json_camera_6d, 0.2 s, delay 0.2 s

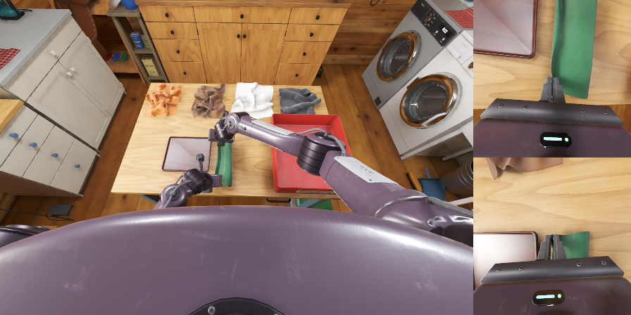R -88 -88 845, -21 7 98, 98 6 20, 6. L -96 103 748, 19 12 97, 98 -5 -18, 2. Base. Head 0 63. Camera 736, 0 -45 -89
{"right": {"position": [-0.088, -0.088, 0.845], "rotation": [0.049, -0.995, 0.083, 0.977, 0.065, 0.203], "gripper": 0.006}, "left": {"position": [-0.096, 0.103, 0.748], "rotation": [-0.028, -0.991, 0.129, 0.982, -0.052, -0.183], "gripper": 0.002}, "base": [0.000, 0.000, 0.000], "head": [-0.001, 1.100]}

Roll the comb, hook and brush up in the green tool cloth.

{"right": {"position": [-0.088, -0.088, 0.845], "rotation": [0.049, -0.995, 0.083, 0.977, 0.065, 0.204], "gripper": 0.016}, "left": {"position": [-0.096, 0.104, 0.750], "rotation": [-0.028, -0.992, 0.126, 0.982, -0.052, -0.184], "gripper": 0.016}, "base": [0.000, 0.000, 0.000], "head": [0.000, 1.099]}
